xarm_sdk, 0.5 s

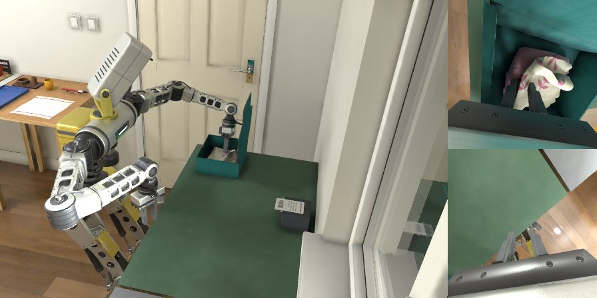R 315 -255 162, 0 0 -100, -49 -87 0, 30. L 427 472 47, 0 -33 -94, 0 -94 33, 24. Base. Camera 783 -1314 1124, -17 84 -51, 97 23 5
right.set_servo_cartesian([314.6, -255.3, 162.3, -179.9, 0.0, -29.7])
right.set_gripper_position(229)
left.set_servo_cartesian([426.9, 471.8, 47.0, 160.6, 0.0, 0.2])
left.set_gripper_position(183)
base.move(0.0, 0.0, 0.0)

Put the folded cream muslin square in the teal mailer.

right.set_servo_cartesian([314.5, -255.3, 162.4, -179.9, 0.0, -29.7])
left.set_servo_cartesian([427.2, 488.5, 83.7, 171.2, -0.1, 0.1])
